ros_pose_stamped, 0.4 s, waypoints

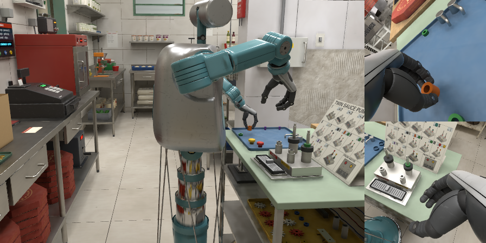R 258 -323 334, -35 43 -83, 94 13 -33, 40, tips 15 19 125, 21 74 125, 4 74 125. L 356 451 56, 1 0 -100, -98 -20 0, 18, tips 15 -31 124, 24 -63 126, 6 -65 125. Base. Camera -54 -1414 529, 1 97 -23, 100 -1 0
right_pose: {position: {x: 0.2580, y: -0.3225, z: 0.3344}, orientation: {x: -0.660, y: -0.693, z: -0.037, w: 0.289}}
right_gripper: {position: 0.0402}
right_thumb: {thumb_x: 0.0152, thumb_y: 0.0190, thumb_z: 0.1246}
right_index: {index_x: 0.0211, index_y: 0.0744, index_z: 0.1251}
right_middle: {middle_x: 0.0042, middle_y: 0.0740, middle_z: 0.1249}
left_pose: {position: {x: 0.3564, y: 0.4507, z: 0.0555}, orientation: {x: -0.775, y: 0.632, z: -0.003, w: 0.001}}
left_gripper: {position: 0.0181}
left_thumb: {thumb_x: 0.0154, thumb_y: -0.0313, thumb_z: 0.1242}
left_index: {index_x: 0.0243, index_y: -0.0634, index_z: 0.1257}
left_middle: {middle_x: 0.0064, middle_y: -0.0655, middle_z: 0.1253}
base: {forward: 0.0000, left: 0.0000, turn_left: 0.000}

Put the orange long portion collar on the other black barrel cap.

right_pose: {position: {x: 0.2585, y: -0.3229, z: 0.3342}, orientation: {x: -0.660, y: -0.693, z: -0.037, w: 0.289}}
right_thumb: {thumb_x: 0.0153, thumb_y: 0.0191, thumb_z: 0.1246}
right_index: {index_x: 0.0211, index_y: 0.0739, index_z: 0.1252}
right_middle: {middle_x: 0.0041, middle_y: 0.0736, middle_z: 0.1242}
left_pose: {position: {x: 0.4089, y: 0.3191, z: 0.1346}, orientation: {x: -0.751, y: 0.661, z: 0.000, w: 0.000}}
left_gripper: {position: 0.0032}
left_thumb: {thumb_x: 0.0160, thumb_y: -0.0398, thumb_z: 0.1215}
left_index: {index_x: 0.0235, index_y: -0.0599, index_z: 0.1243}
left_middle: {middle_x: 0.0064, middle_y: -0.0620, middle_z: 0.1239}
base: {forward: 0.0000, left: -0.0001, turn_left: 0.000}
